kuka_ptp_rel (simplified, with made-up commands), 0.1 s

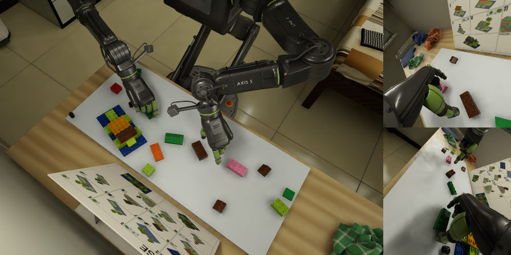R joints 79 20 -90 92 81 -50 -2, 464 70 40, 1 0 -100, 27 96 0, 49, tips 15 2 125, 15 90 125, 6 44 74, -10 40 66, -22 39 59. L joints 105 57 -113 109 60 -93 115, 487 357 92, -1 1 -100, -47 -88 0, 56, tips 15 2 124, 15 -95 125, 6 -44 74, -10 -40 66, -21 -39 60. Torso joints 314. Base. Camera 808 480 877, -39 -25 -89, -58 81 3

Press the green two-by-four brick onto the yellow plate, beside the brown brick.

R: PTP_REL {A1 0.33, A2 0.08, A3 -0.84, A4 -0.04, A5 0.44, A6 0.87, A7 -0.01}
R: GRIP(43.7)
R: SET_thumb({thumb_x 0.1, thumb_y 1.8, thumb_z 0.0})
R: SET_index({index_x 0.0, index_y -2.4, index_z 0.0})
L: PTP_REL {A1 0.60, A2 -0.13, A3 -0.78, A4 0.02, A5 0.25, A6 0.32, A7 0.20}
L: GRIP(56.2)
